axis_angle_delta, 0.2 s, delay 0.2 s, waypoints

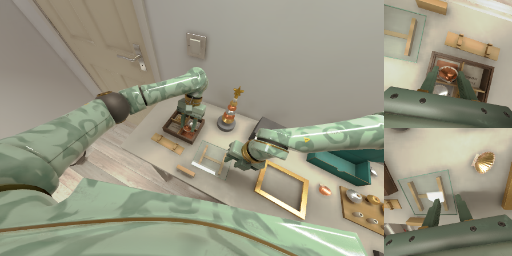R 310 -113 57, 6 23 -97, -24 -94 -23, 33. L 438 88 64, -38 12 -92, 27 96 1, 41. Base. Camera 121 12 552, 54 10 -84, 17 -98 0

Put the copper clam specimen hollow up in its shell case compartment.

right position: 0.1 0.0 0.1
left position: -0.2 0.0 -0.2; rotation: 0.39 0.27 -0.88 0.2; gripper: 3.9
base: 0.0 0.0 0.0
